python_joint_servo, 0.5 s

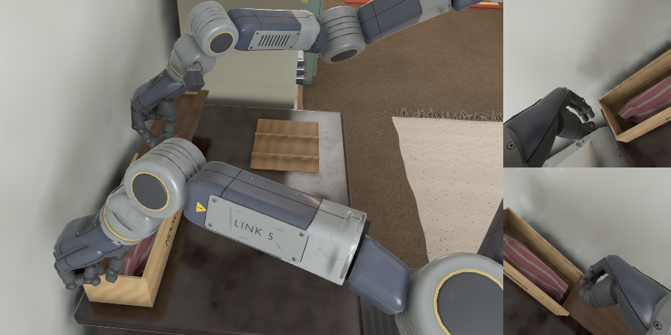R joints 2 63 -48 56 24 -71 31, 683 -6 126, 0 0 -100, 99 14 0, 3, tips 15 38 124, 23 56 126, 6 56 125, -10 40 66, -22 39 60. L joints 42 69 -72 65 50 -59 20, 684 297 116, 3 0 -100, -100 1 -3, 4, tips 15 -37 125, 23 -56 125, 6 -56 125, -9 -41 66, -21 -39 60. Torso joints 522. Base. Camera 443 651 626, 7 -76 -64, -100 -10 0
right.servo_j([0.027, 1.099, -0.832, 0.975, 0.424, -1.236, 0.537])
right.gripper.move(0.003)
right.move_thumb(0.015, 0.038, 0.124)
right.move_index(0.023, 0.056, 0.126)
right.move_middle(0.006, 0.056, 0.125)
right.move_ring(-0.010, 0.040, 0.066)
right.move_little(-0.022, 0.039, 0.060)
left.servo_j([0.732, 1.200, -1.249, 1.127, 0.867, -1.030, 0.351])
left.gripper.move(0.004)
left.move_thumb(0.015, -0.037, 0.125)
left.move_index(0.023, -0.056, 0.125)
left.move_middle(0.006, -0.056, 0.125)
left.move_ring(-0.009, -0.041, 0.066)
left.move_little(-0.021, -0.039, 0.060)
torso.move(0.522)
base.move(0.000, 0.000, 0.000)

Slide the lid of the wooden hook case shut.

right.servo_j([0.213, 1.021, -0.805, 1.111, 0.425, -1.262, 0.440])
right.gripper.move(0.004)
right.move_thumb(0.015, 0.037, 0.125)
right.move_middle(0.006, 0.056, 0.126)
left.servo_j([0.723, 1.131, -1.265, 1.097, 0.810, -0.962, 0.359])
left.move_index(0.024, -0.056, 0.126)
left.move_ring(-0.010, -0.041, 0.066)
left.move_little(-0.021, -0.039, 0.059)
